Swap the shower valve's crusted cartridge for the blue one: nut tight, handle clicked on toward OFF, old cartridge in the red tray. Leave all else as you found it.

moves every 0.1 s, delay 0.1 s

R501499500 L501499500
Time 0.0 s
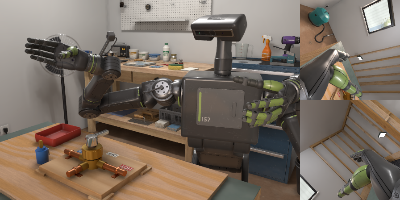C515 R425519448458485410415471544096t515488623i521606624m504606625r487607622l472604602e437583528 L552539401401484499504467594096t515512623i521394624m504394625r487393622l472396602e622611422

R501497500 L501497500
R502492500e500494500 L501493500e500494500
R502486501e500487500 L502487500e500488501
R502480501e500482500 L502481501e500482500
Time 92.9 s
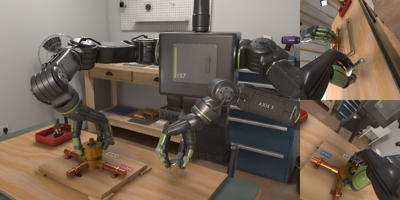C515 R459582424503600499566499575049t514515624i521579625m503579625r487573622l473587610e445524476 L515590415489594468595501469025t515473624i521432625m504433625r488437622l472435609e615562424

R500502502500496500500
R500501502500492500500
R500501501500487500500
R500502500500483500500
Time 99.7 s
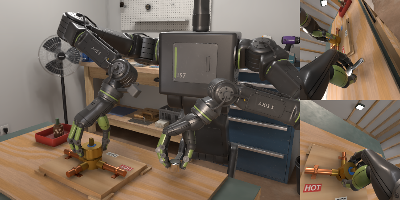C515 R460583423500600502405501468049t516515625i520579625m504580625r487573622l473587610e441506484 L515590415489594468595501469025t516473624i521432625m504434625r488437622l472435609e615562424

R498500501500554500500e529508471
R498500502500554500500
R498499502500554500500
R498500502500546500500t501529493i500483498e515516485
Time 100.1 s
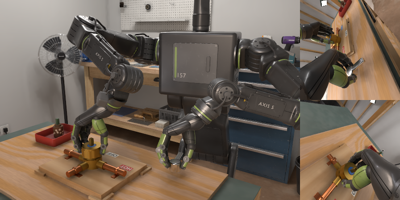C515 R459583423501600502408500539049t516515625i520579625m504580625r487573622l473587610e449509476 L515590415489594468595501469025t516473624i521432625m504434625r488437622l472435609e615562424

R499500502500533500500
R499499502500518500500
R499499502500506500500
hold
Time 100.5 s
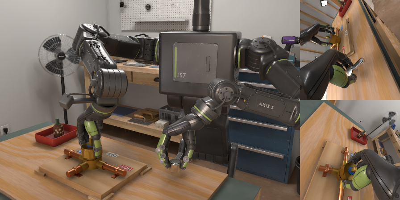C515 R459583423502600502441500581049t514515625i522578626m505580625r487573622l473587610e453514471 L515590415489594468595501469025t516473624i521432625m504434625r488437622l472435609e615562424

hold
R500499502499499501500t502518497i499490499m500493499
R500499502498498502500t500503500i500498500m500499500l500501500
R499499502498497502500t500498500i500502500m500502500r500502500l500502499
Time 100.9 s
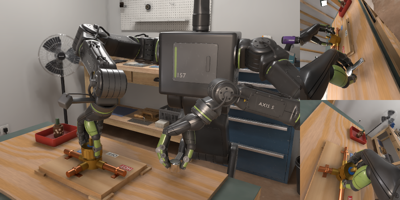C515 R459583423501600501440500580049t515515625i522579626m505580625r487573622l473587610e453514471 L515590415489594468595501469025t516473624i521432625m504434625r488437622l472435609e615562424

R499499501499496501500t499497500i500504500m500504500r500504500l500504499
R500499501500487500500t500493500i500508500m500508500r500512500l500507497
R501499501500476500500t500492500i500507500m500507500r500514500l500506498
R501499500500462500500t500495500m500504500r500510500l500502499e492487509
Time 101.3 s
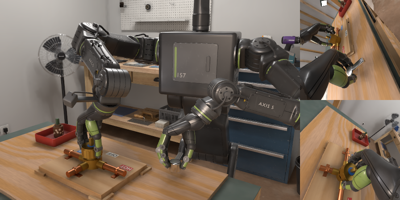C515 R459583423500600500428500570062t514508625i522585626m504586626r487581622l472593608e451512473 L515590415489594468595501469025t516473624i521432625m504434625r488437622l472435609e615562424

R501499500500451500500t500499500i499501500l500498501
R502498501500447501500l500495502e482483520
R502498501500447501500
R502499501500446500500e476488528
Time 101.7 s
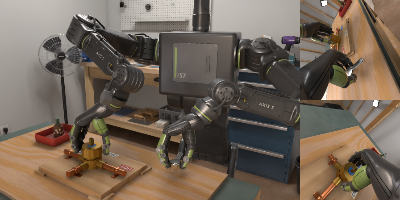C515 R459583423499600500401500514067t514505625i521587626m504588625r487588622l472592608e446506479 L515590415489594468595501469025t516473624i521432625m504434625r488437622l472435609e615562424

R502499502500446500500t501501500
R502499503500446500500
R502499503500447500500
R501499503500447500500e471513540
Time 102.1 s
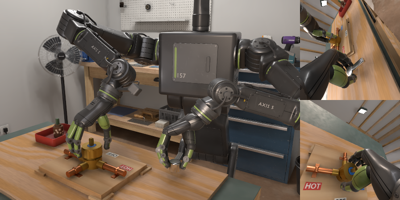C515 R460583423500600500430500428066t515506625i521587626m504588625r487588622l472590609e431504498 L515590415489594468595501469025t516473624i521432625m504434625r488437622l472435609e615562424

R500499502500449500500
R500499502500458500500 Lt501482494i499512496m500503499
R500499502500466500500
R500499501500470500500
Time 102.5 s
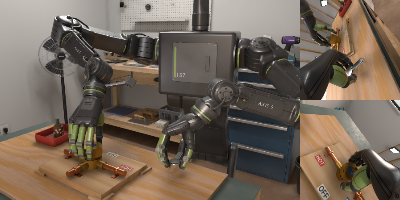C515 R460583424500600500488500401066t515506625i521587626m504588625r487588622l472590609e424507508 L515590415489594468595500469025t516472624i521432625m504433625r488437622l472435609e615562424

R500499501500471500500
R499499501500472500500
R499499501499472501500
R500500502499472501500
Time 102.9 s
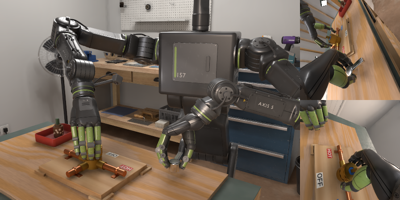C515 R460583424500600500537500407066t515506625i521587626m504588625r487588622l472590609e422510512 L515590415489594468595501469025t515472624i521431625m504433626r488437622l472435609e615562424

R500499502500470500500
R500499502501466500500
R500499502500462500500
R500499502500457501500e509517475
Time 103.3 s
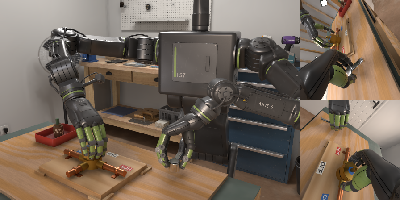C515 R460583425500600500571500429066t515506625i521587626m504588625r487588622l472590609e421518510 L515590415489594468595500469025t515472624i521431625m504433626r488437622l472435609e615562424

R500499501500451501500 Lt502483496
R500499501500447501500e523511456
R500500501500445501500
R499499500500445501500e536502451
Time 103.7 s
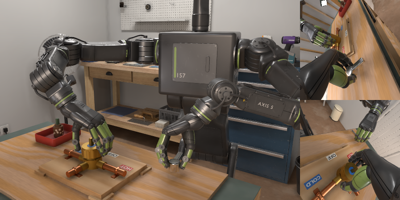C515 R459583425500600499600500494066t515506625i521587626m504588625r487588622l472590609e427525496 L515590415489594468595500469025t515472624i521432625m504433626r488437622l472435609e615562424

R499499500501445501500
R499498501501452502500
R500498501500463502500
R499499501500476501500
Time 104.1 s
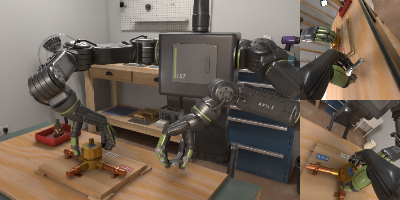C515 R459583424501600500574500567066t515506625i521587626m504588625r487588622l472590609e442526478 L515590415489594468595501469025t515472624i521432625m504433626r488437622l472435609e615562424

R499499501500490501500
hold
R499499501500500501500
hold
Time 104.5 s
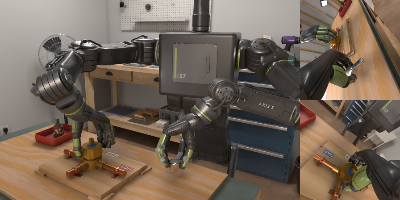C515 R459583424500600499558500582066t515506625i521587626m504588625r487588622l472590609e446526475 L515590415489594468595501469025t515472624i521432625m504433626r488437622l472435609e615562424

hold
R501499502t500503500i500497500m500495500r500495500l500496500
hold
Rt500503500m500495500l500496500
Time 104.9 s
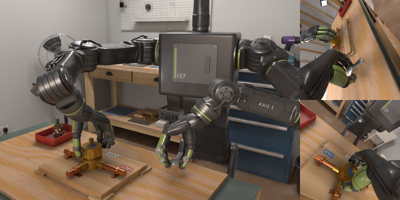C515 R459583424500600500558500582061t515508625i521585626m504584626r487584622l472586609e446526475 L515590415489594468595501469025t515472624i521432625m504433626r488437622l472435609e615562424

Rt500503500i500497500m500495500r500495500l500496500
Rt500503500i500496500m500495500r500495500l500495500
Rt500504500m500495500r500495500l500496500 Lt503483495
Rt500504500i500496500m499500500r500495500l500496500
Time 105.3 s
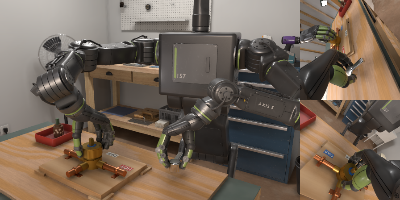C515 R459583424500600500558500582055t515511625i521581626m504580626r487579622l472581609e446526475 L515590415489594468595501469025t515472624i521432625m504433626r488437622l472435609e615562424

Rt500499500i500495500r500494500l500496500
Ri500494500r500494500l500496500
Rt500505499i500497499m500497499r500499500
Rt501519497i500491498m501494498
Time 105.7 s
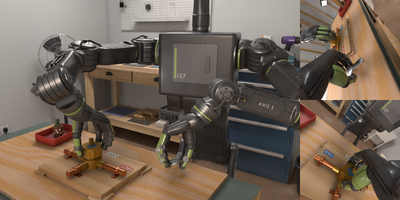C515 R459583425500600500558500582053t515512625i521578626m503580626r487573622l472576609e446526475 L515590415489594468595501469025t516472624i521431625m504433626r488437622l472435609e615562424

Rt502530494i500485497m501491498
R501499501500506500500t502531493i499483497m501490498e500498499
R502499502500516500500t502531493i499481497m500488498r500498500l500498500
R502499502500529500500m500487498
R502500502500541500500e475501524
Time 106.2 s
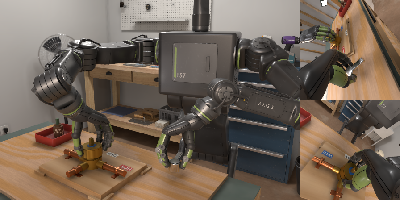C515 R458583424500600500567500574048t516515624i521578625m504580625r487574622l472575609e444526477 L515590415489594468595501469025t516472624i521431625m504433626r488437622l472435609e615562424

R502500502499548500500t501531492i499481496
R502500501499551500500r501495499
R502500501499551500500e471494540
R502500500499551500500
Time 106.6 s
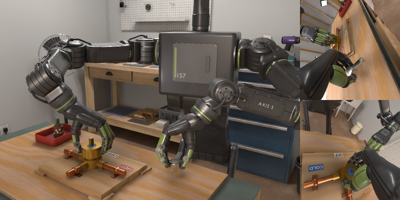C515 R459583425499600500600501505048t516515624i522577626m504579625r487572622l472574609e428524495 L515590415489594468595501469025t516472624i521431625m504433626r488437622l472435609e615562424

R501500500499550500500
R501500500499548500500r500497499e486486531
R501499500499543500500
R501499499499537500500e498477513
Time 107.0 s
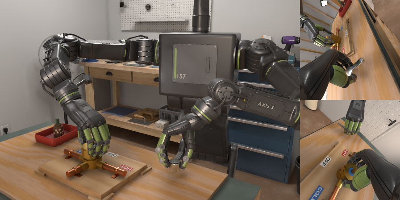C515 R460583425499600500577501437048t516515624i522577625m504579626r487572622l472574609e421518510 L515589415489594468595501469025t516472624i521431625m504433626r488437622l472435609e615562424

R500500500500532500500e503473505
R500499500500529500500
R500499500500528500500e506479498 Lt501483495i500513497
R500500500500528500500e503492498
